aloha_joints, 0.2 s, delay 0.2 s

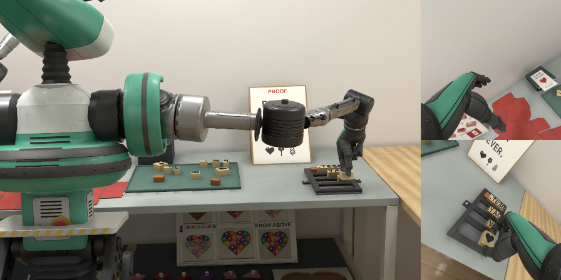R joints 122 104 -108 64 101 -69 -43, 336 -727 59, -18 -2 -98, 98 1 -18, 19, tips 15 23 124, 15 69 125, 7 45 63, -10 43 56, -22 42 50. L joints 115 15 -55 73 58 -108 46, 587 50 401, 0 0 -100, -100 0 0, 96, tips 15 12 123, 21 -106 124, 4 -106 125, -13 -107 122, -28 -104 102. Torso joints 185. Base. Camera -1196 -367 551, 97 2 -25, 1 -100 -4
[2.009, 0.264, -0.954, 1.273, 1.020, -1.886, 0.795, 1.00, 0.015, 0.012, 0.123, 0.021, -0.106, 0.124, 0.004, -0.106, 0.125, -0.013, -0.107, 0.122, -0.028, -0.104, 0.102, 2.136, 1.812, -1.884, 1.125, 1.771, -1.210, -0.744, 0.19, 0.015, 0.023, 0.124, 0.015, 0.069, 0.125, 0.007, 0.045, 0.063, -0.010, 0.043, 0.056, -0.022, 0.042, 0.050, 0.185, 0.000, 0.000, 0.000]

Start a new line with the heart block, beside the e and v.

[2.009, 0.264, -0.954, 1.272, 1.020, -1.886, 0.795, 1.00, 0.015, 0.012, 0.123, 0.021, -0.106, 0.124, 0.004, -0.106, 0.125, -0.013, -0.107, 0.122, -0.028, -0.104, 0.102, 2.130, 1.811, -1.893, 1.127, 1.770, -1.196, -0.744, 0.03, 0.016, 0.034, 0.122, 0.017, 0.059, 0.123, 0.007, 0.045, 0.063, -0.010, 0.042, 0.056, -0.021, 0.041, 0.051, 0.185, 0.000, 0.000, 0.000]
